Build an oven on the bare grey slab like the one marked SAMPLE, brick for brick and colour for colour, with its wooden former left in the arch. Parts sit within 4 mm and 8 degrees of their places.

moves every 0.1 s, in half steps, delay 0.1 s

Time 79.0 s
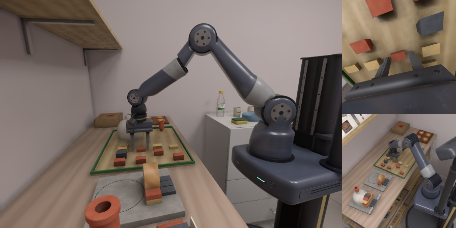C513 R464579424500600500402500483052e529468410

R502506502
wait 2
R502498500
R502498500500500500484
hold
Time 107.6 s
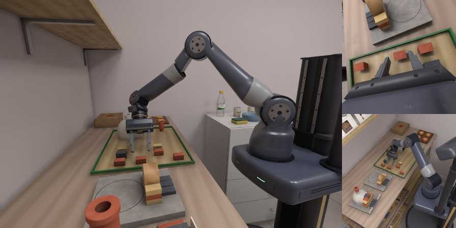C513 R469569398510578438401500484052e527472416

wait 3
R502498500
hold
hold
R501512496
R503524493500498502500
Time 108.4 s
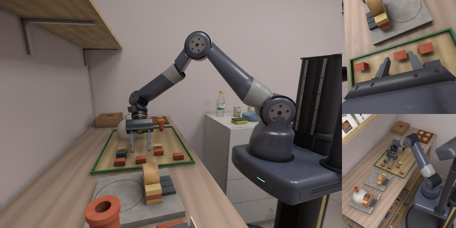C513 R469570398510578438401500484052e526472416

R502532491
R502532489
R502528491
R503518495
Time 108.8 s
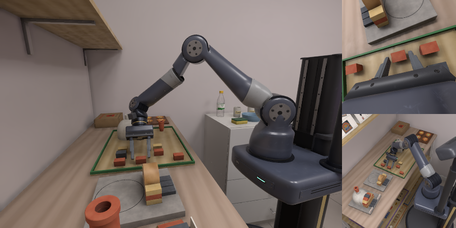C513 R469578396510578438401499483052e524476416

hold
hold
R502498500
hold
R502498500500500500484
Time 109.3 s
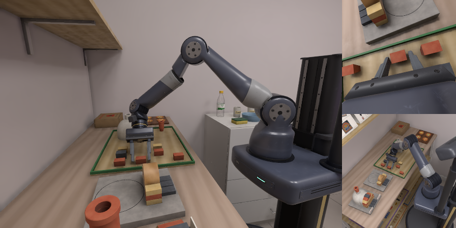C513 R469579396510578438401499483052e523476416

hold
hold
hold
R502500500500500500494
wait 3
R502480498504500501500
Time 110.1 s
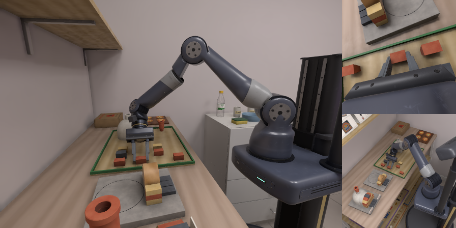C513 R469579396510578438401499483039e523476416

R504460491509498502500
R509444477519498504500
R515442466530498506500
R518448453537498508500
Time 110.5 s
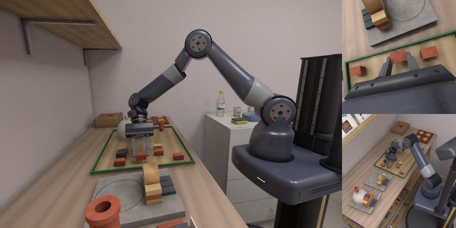C513 R470570392508585447402499482039e531466408

R520456444537498508500
R521462438537498508500
R523468436537500508500
R522472434537500508500
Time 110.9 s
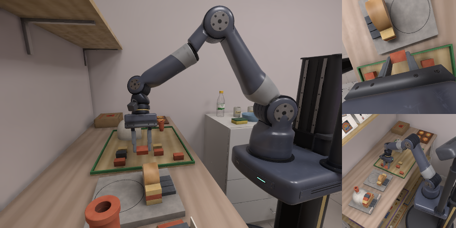C513 R474561380503596473402498481039e542455395

R522474432537498508500
R522476434536498506500
R524474433536498506500
R524474433536498506500
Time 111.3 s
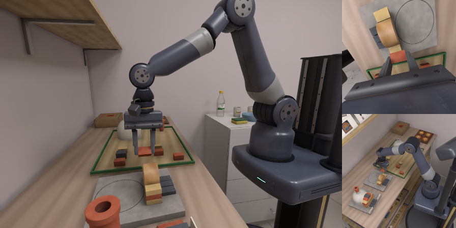C513 R479555365498600501402498479039e549452382

R522474432537500508500
R522476432537500508500
R522480434536498506500
R524492433536498506500
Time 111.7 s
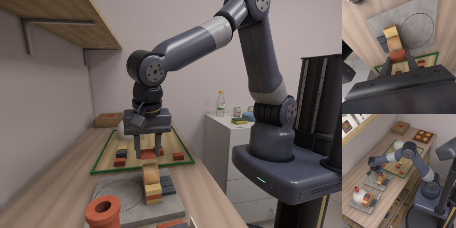C513 R483550349492595529402498478039e552455369

R523508438537498508500
R513534466532498507500
R505554495530500508500
R499550515522500505500
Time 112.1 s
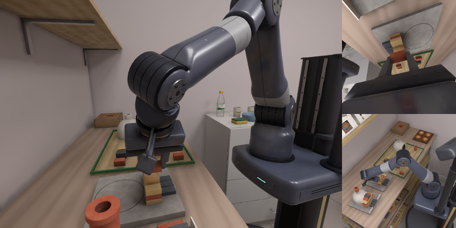C513 R487554338486584553403499477039e548464355

R500536516513498503500
R501518512
R501504506
hold
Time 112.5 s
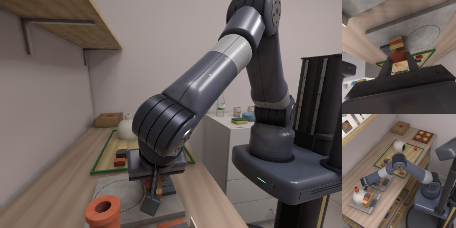C513 R487561341484578560403499476039e547467352

hold
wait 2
R501498504
R499498504
hold
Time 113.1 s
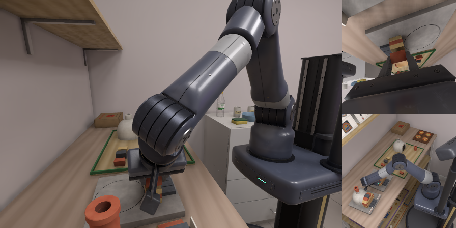C513 R486561341484579560403499476039e547467353

hold
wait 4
R501504506500502500500
R502512508
R500514508
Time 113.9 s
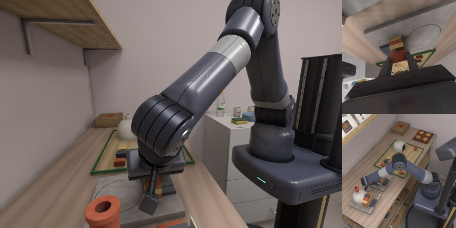C513 R486563342485579560403499477039e546467353

R500512508
R499508506
R501504506
R501500504
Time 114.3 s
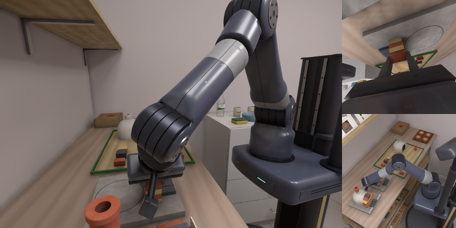C513 R486565343485578560403499477039e545468352

hold
hold
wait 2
R502500502500500500513
hold
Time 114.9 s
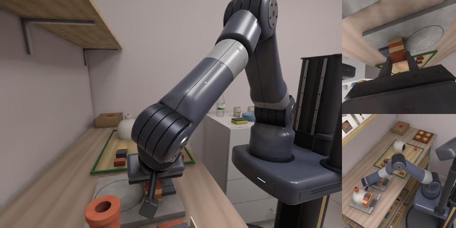C513 R486565343485578560403499477044e545468352

R500498502
hold
hold
hold
R502482500
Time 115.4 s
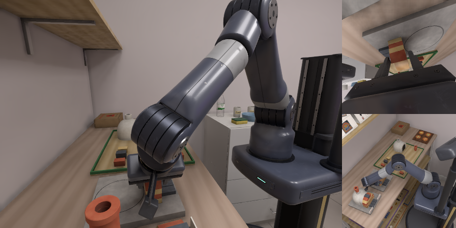C513 R486565343485578560403499477052e545468352

R500462498
R485444514500502500500
R467438534
R452462560500502500500
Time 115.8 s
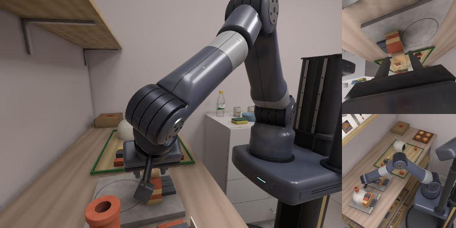C513 R482554345486578560403499478052e546465356

R443492576500504500500
R440514583
R440524583500502500500
R442530582500502500500
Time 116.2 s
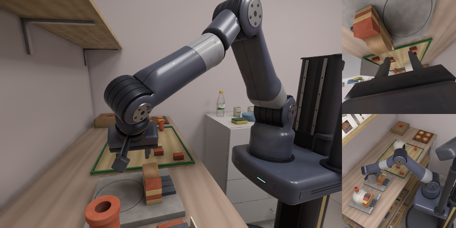C513 R469556363487579561402500480052e539466364

R444530580500504502500
R446528580
R446530580500502500500
R449532577500502500500
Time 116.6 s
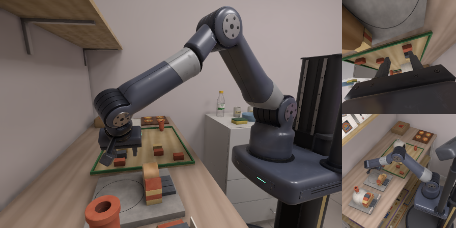C513 R457563380489578561402500482052e530472371

R455532565500502502500
R470526548
R484520530
R495510513
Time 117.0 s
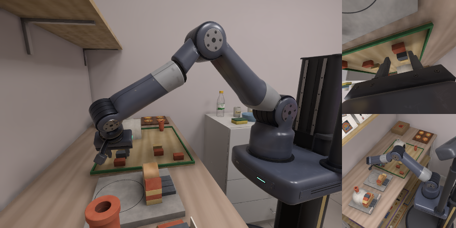C513 R450569391489578561401499484052e524477375

hold
hold
hold
hold
hold
R502498500
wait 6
R501510504
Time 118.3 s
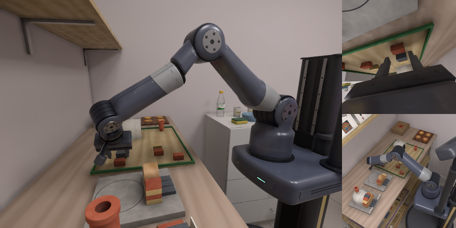C513 R449570391489578561401499483052e523477375

R502522508
R500532510
R500532510
R500526508
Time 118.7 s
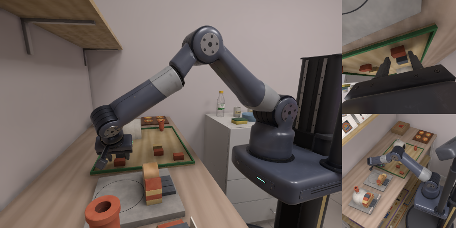C513 R449575392489578561401499483052e521480376

R501516504
R500508502
R502500502500500500500
R502498502
